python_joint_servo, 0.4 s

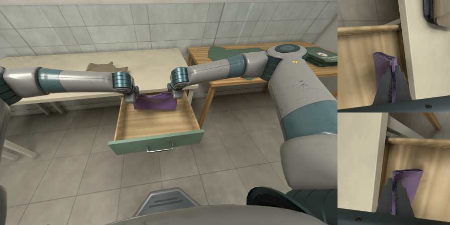R joints 97 31 -106 113 51 -74 1, 699 -118 847, 61 0 -79, -79 0 -61, 7. L joints 96 32 -105 113 51 -75 1, 699 120 847, 62 0 -79, 79 0 62, 8. Torso joints 581. Base. Head -8 48. Camera 134 -11 1304, 66 -9 -75, -14 -99 0
right.servo_j([1.686, 0.547, -1.842, 1.971, 0.893, -1.293, 0.017])
right.gripper.move(0.007)
left.servo_j([1.671, 0.553, -1.825, 1.973, 0.883, -1.303, 0.012])
left.gripper.move(0.008)
torso.move(0.581)
base.move(0.000, 0.000, 0.000)
head.move(-0.140, 0.838)

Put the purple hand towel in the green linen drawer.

right.servo_j([1.682, 0.541, -1.840, 1.934, 0.900, -1.275, -0.008])
right.gripper.move(0.006)
left.servo_j([1.663, 0.546, -1.824, 1.934, 0.887, -1.283, -0.012])
left.gripper.move(0.004)
